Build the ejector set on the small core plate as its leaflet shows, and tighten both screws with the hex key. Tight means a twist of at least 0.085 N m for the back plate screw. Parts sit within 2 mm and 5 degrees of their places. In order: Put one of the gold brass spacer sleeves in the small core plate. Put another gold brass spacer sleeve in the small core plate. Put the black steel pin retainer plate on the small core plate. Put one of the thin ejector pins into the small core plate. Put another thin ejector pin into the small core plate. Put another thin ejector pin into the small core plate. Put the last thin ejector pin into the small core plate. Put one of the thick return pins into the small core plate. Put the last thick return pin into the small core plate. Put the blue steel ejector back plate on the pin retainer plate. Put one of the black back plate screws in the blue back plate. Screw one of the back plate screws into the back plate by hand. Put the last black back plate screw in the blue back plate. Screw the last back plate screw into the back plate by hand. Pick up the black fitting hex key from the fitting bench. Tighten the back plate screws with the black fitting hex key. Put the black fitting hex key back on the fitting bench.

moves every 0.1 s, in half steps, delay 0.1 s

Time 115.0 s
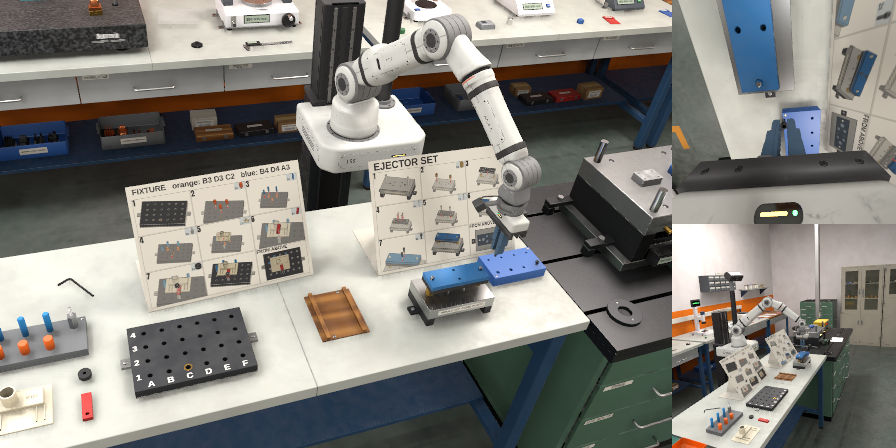C539 R620752552500600500466500594009e575643616

R408474456
R412490458
R421508462
R447526476
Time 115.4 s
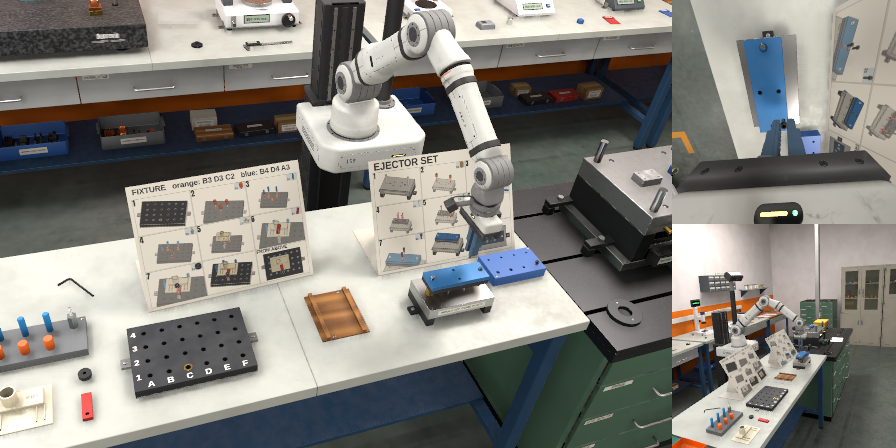C539 R601748542500600500466500594009e566641612

R475532487
R495524497
R498510499498500499500
R499500502
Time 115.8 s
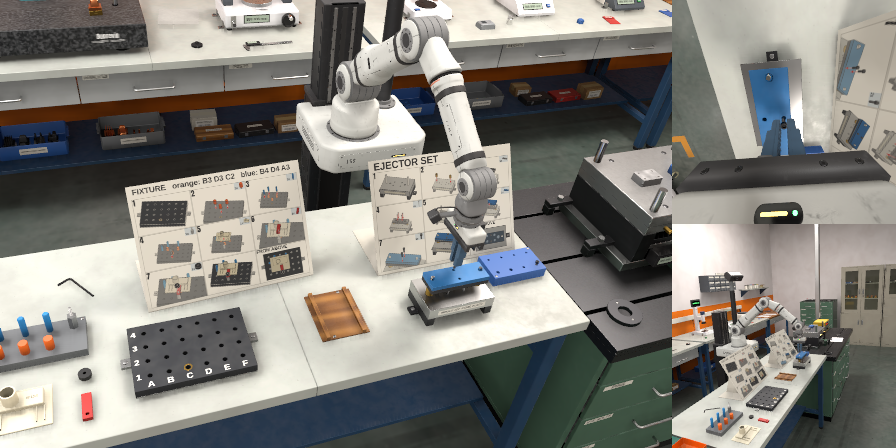C539 R596754540500600500466500594009e565643610

hold
hold
R500504500
R500508500500502500500
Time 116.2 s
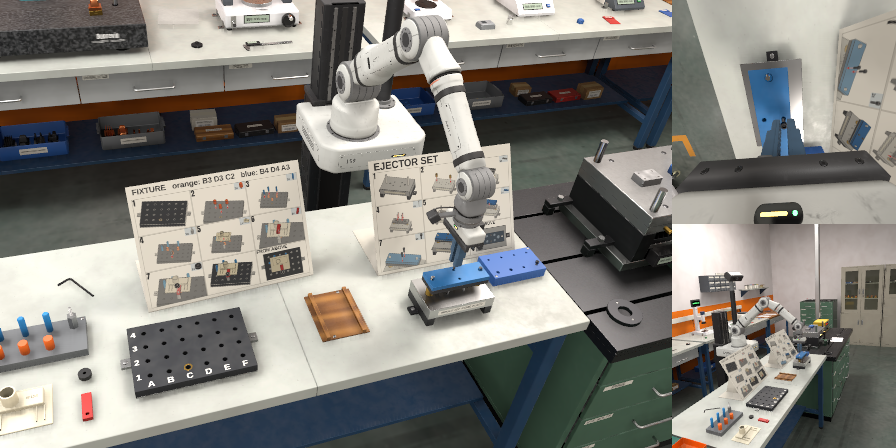C539 R596754540500600500466500594009e565643610

R500512500
R500512500
R500512500
R500510500
